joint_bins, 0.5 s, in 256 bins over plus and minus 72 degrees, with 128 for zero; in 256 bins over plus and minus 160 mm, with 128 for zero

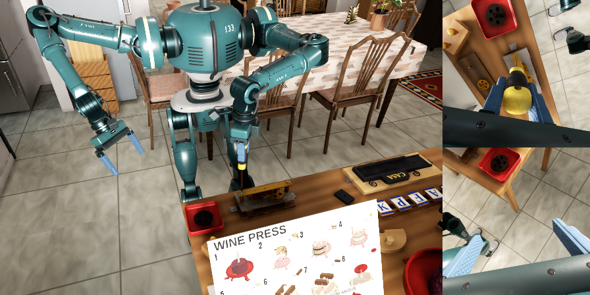R joints 8 110 -42 127 -71 23 -33, 339 -351 177, 36 37 -86, 71 -71 -1, 110. L joints 96 8 -97 76 97 -86 122, 492 -9 247, -1 2 -100, -82 57 1, 33. Torso joints 434. Base. Camera 1154 -261 816, -76 21 -61, 28 96 -1

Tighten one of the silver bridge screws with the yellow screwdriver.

128 128 128 128 128 128 128 255 126 128 128 128 127 129 139 0 128 128 128 128
